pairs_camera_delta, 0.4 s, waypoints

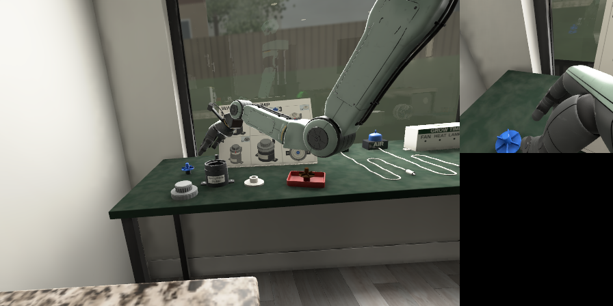R -119 -12 1002, -59 79 15, -8 -24 97, 16, tips 20 32 149, 20 81 150, 8 53 89, -13 48 79. Base. Camera 1104, -9 -96 -25

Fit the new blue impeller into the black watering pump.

position x=-53 y=+41 z=+8 grip=-1 index index_x=+0 index_y=-1 index_z=+0 middle middle_x=+0 middle_y=+0 middle_z=+0 ring ring_x=+0 ring_y=+0 ring_z=+0 | base forward=+0 left=+0 turn_left=+0.0
